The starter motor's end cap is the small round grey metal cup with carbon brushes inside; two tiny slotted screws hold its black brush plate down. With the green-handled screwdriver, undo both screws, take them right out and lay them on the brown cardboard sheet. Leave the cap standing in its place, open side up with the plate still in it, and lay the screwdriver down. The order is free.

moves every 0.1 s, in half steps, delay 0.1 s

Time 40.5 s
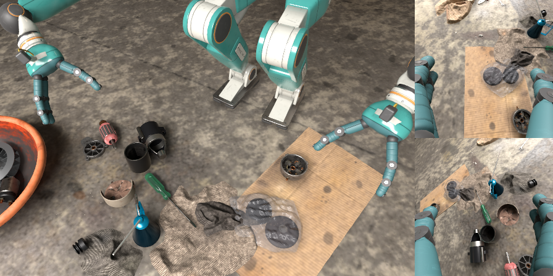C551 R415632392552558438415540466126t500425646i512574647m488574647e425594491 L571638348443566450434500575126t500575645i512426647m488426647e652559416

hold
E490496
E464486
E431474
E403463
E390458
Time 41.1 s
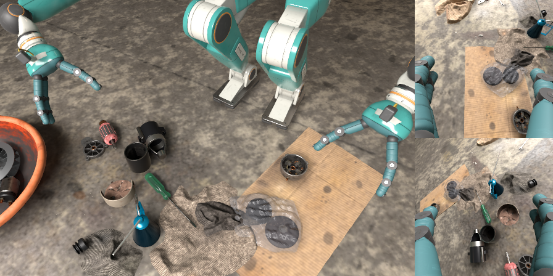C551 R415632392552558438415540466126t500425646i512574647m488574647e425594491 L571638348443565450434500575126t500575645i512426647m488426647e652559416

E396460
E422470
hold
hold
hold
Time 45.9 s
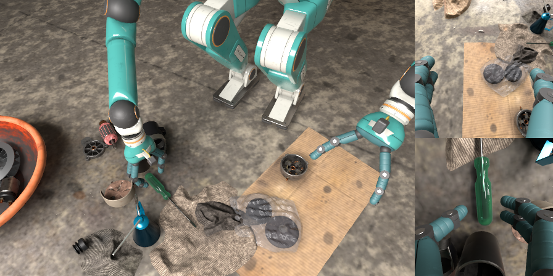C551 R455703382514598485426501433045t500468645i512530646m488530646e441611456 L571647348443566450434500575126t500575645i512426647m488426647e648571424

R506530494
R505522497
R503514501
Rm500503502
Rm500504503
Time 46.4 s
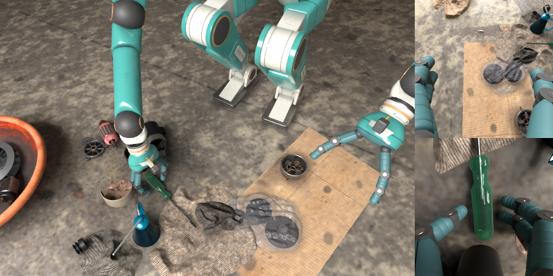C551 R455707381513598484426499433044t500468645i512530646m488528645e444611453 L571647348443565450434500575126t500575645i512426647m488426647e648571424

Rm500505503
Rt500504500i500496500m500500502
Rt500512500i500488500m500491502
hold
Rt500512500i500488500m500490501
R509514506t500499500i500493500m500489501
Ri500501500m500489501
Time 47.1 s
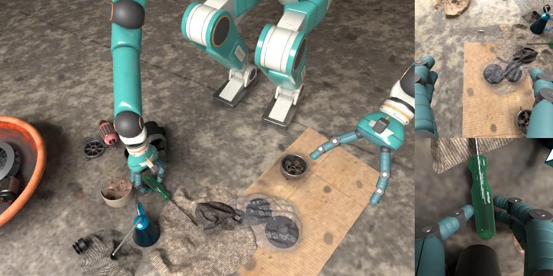C551 R454707380512598484426498433026t500478646i512519647m488524646e443611453 L571647348443565450434500575126t500575645i512426647m488426647e648571424

Ri500501499m500489500
Rt500509498i500494498m500497499
Rt500522493i500484495m500488496
Rt500531486i500477491m500479492
Rt500529485i500473488m500475491
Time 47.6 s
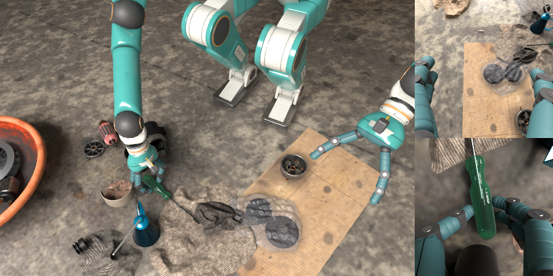C551 R454707380512598483426498433022t500482644i512519647m488523645e443611453 L571647348443565450434500575126t500575645i512426647m488426647e648571424

Rt500526487
Rt500523488i500471487m500474491
hold
hold
R511502510 L491498501503500501500t500492500i500509500m500509500
R511488510 L481492503507500503500t500488500i500512500m500512500
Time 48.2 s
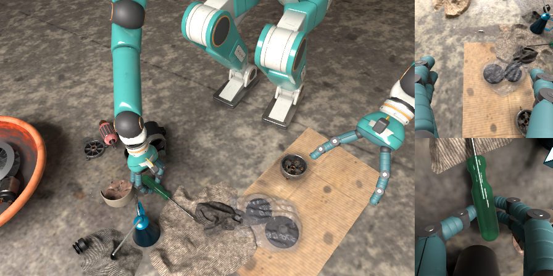C551 R455707380513598484426499433019t500484643i512518647m488522645e444611454 L570647348443566451434499575126t500573646i512429647m488429647e648571424

R505466504 L467486504509502506500t500489500i500511500m500511500
R500444500t500520491i500476489m500481493e472492523 L455480507513502509500t500491500i500511500m500511500
R500422500t500517493i500479491m500485494 L440476510516502511500t500493500i500511500m500511500
R500406500t500520492i500477490m500482494 L431472511519504512500t500494500i500511500m500511500
R502398499499502498500t500523489i500475488m500480492 L425470512522504512500t500494500i500511500m500511500
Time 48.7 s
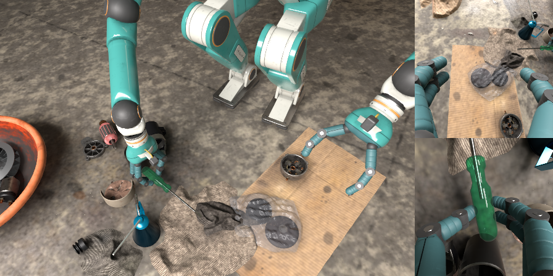C551 R456690381514598484426500433020t500482644i512517647m488520646e437609460 L556641350437566460436484575093t500557646i512448647m488448647e646576419

R503398498500504496500t500526487i500473487m500478491 L423468513522504512500t500494500i500511500m500511500
R512400493494514487500 L421466514522504512500t500493500i500511500m500511500
R519406488491524478500 L420466512523504514500t500492500i500511500m500511500
R523422488487530473500 L420466512523504514500t500491500i500512500m500512500
R525436484486532471500e509506530 L420468512523504514500t500491500i500510500m500510500
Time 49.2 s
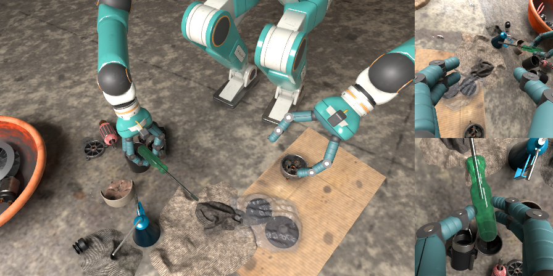C551 R459664379524594475416507446019t500482644i512517646m488520646e434609467 L534632354427565476442461571066t500547646i512464647m488464647e638588410

R528450485485534469500 L420468512523502514500t500491500i500505500m500505500
R528460485484536467500 L420468512523502514500t500490500i500504500m500504500
R528466485484536467500 L419470514522504512500i500501500m500501500
R528466485484536467500 L418474512522504512500t500493498i500508498m500508498
R530468484484536467500 L417484510519504512500t500497500i500501500m500501500
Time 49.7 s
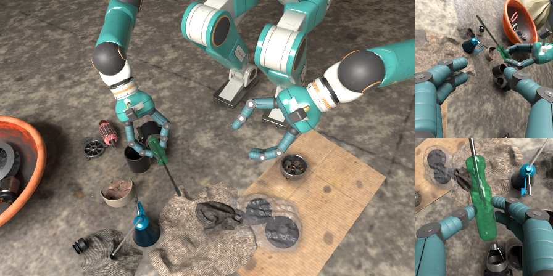C551 R467652374538579452408528474019t500482644i512517646m488520646e442613476 L512624358419558491450440562045t500534646i512472647m488472647e623601399

R531468485484536467500 L418496509515502509500t500493499i500504499m500504499
R531468485482534469500 L422508507511502507500t500498500i500497500m500497500
R529470486484532470500 L427518504508502505500t500499500i500498500m500498500
R521478489488526477500 L439526501
R514484491493518485500t500525488i500472486 L451528500
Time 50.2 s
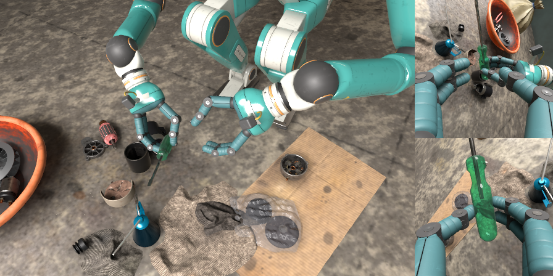C551 R474644370540561431414550494019t500482644i512517646m488520646e459616484 L493626359416554498455431557041t500530645i512472646m488472646e605610394

R507492496496508493500 L464522499
L478514499
R500500500500500500500 L490506499
R500500500
hold
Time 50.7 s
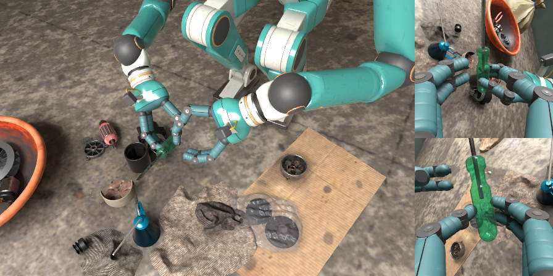C551 R475643369539557428416554498019t500482644i512517646m488520646e461617485 L486630359416554498455431557041t500530645i512472646m488472646e600612393

hold
L496504500499496503500
L488510500499494506500
L475518502497490507500
L464524499496486509500
